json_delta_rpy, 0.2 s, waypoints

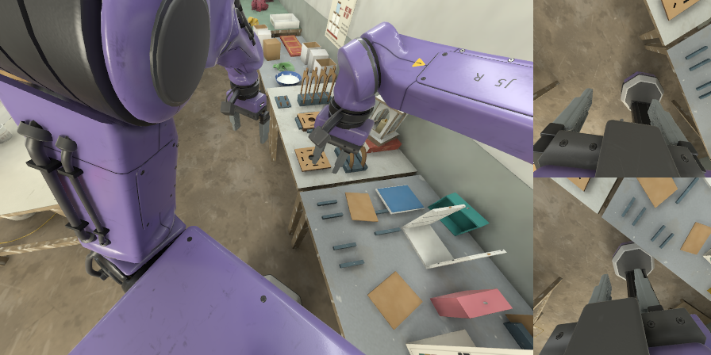R 421 73 366, 0 0 -100, 0 -100 0, 40. L 443 321 326, 0 0 -100, 0 -100 0, 94. Base. Camera 114 41 688, 48 32 -82, 55 -83 0

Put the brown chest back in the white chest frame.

{"right": {"position": {"x": -2.6, "y": 0.7, "z": 0.8}, "rotation": {"roll": 0.0, "pitch": -0.2, "yaw": 0.0}}, "left": {"position": {"x": -2.6, "y": -0.1, "z": 1.2}, "rotation": {"roll": 0.0, "pitch": -0.2, "yaw": 0.0}}, "base": {"forward": 21.7, "left": -0.2, "turn_left": -0.7}}
